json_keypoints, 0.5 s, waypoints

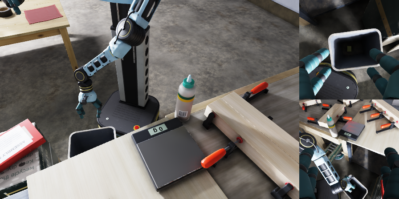R 426 -67 1251, 18 81 -56, 97 -25 -5, 112, tips 19 -66 131, 19 66 131, -19 66 131, -19 -66 131. L 410 -9 679, 31 14 -94, 41 -91 0, 65, tips 19 41 131, 19 -41 131, -19 -41 131, -19 40 131. Camera 926 486 1511, -64 -22 -74, -34 94 2
{"right": {"points": [404.5, -164.4, 1318.3, 362.4, -50.6, 1255.0, 489.7, -83.7, 1247.9], "thumb": [18.6, -65.8, 131.2], "index": [18.6, 65.7, 131.2], "middle": [-18.6, 65.7, 131.2], "ring": [-18.6, -65.7, 131.2]}, "left": {"points": [372.5, -26.2, 791.3, 427.3, -48.1, 678.5, 392.9, 29.6, 678.7], "thumb": [18.6, 40.6, 130.9], "index": [18.6, -40.6, 131.2], "middle": [-18.6, -40.6, 131.2], "ring": [-18.6, 40.4, 130.8]}}

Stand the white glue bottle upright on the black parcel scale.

{"right": {"points": [404.0, -164.2, 1369.4, 362.0, -50.4, 1305.9, 489.3, -83.6, 1298.9]}, "left": {"points": [373.0, -26.6, 841.9, 427.9, -48.8, 729.1, 393.1, 29.6, 729.3], "thumb": [18.6, 41.2, 130.8], "index": [18.6, -40.9, 131.1], "middle": [-18.6, -41.4, 131.1], "ring": [-18.6, 40.8, 130.8]}}
